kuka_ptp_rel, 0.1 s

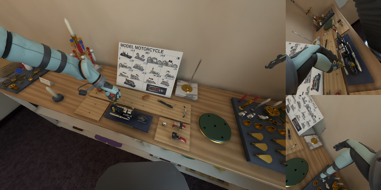R joints -18 90 57 114 124 -101 52, 377 -458 1148, 0 1 -100, 100 0 0, 81, tips 13 -10 103, 18 89 104, 3 90 105. L joints 121 51 -138 100 -13 33 80, 468 134 919, -1 8 -100, 2 100 8, 4, tips 13 -29 104, 20 -45 105, 5 -45 106. Torso joints 243. Base. Head -2 44. Camera 139 -6 1362, 62 -2 -78, -3 -100 0

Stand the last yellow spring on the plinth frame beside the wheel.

R: PTP_REL {A1 0.03, A2 -0.13, A3 -0.10, A4 -0.19, A5 -0.04, A6 0.05, A7 -0.28}
L: PTP_REL {A1 -0.45, A2 0.03, A3 0.31, A4 0.25, A5 0.26, A6 -0.89, A7 -0.23}
L: GRIP(0.0)
